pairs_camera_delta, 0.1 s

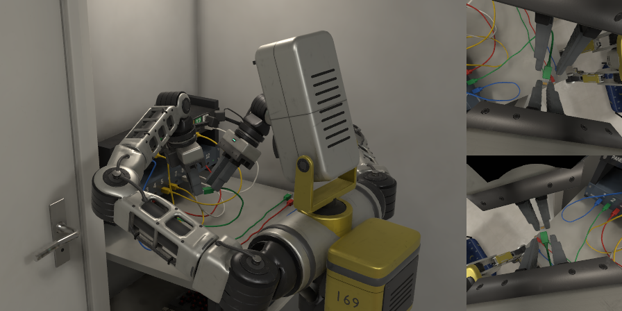R -44 63 1534, -59 81 4, -40 -33 85, 25. L -85 74 1520, 21 87 45, 39 35 -85, 10. Base. Camera 832, 0 -93 -37

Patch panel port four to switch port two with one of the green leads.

R: position x=-6 y=+8 z=+1 rotation rx=-0.1 ry=+0.3 rz=+0.1 | L: position x=+0 y=+0 z=+0 grip=-10 | base forward=+0 left=+0 turn_left=+0.0
